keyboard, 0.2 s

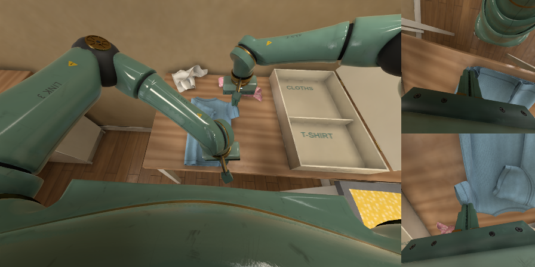R 143 445 366, 7 100 1, -100 7 7, 2. L 91 493 133, 27 96 -2, -96 27 5, 2. Base. Head 3 64. Camera 532, 0 90 44, 100 0 0

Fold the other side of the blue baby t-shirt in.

R> a23 r10 w2 i1 l2 L> a8 r4 l3 x1
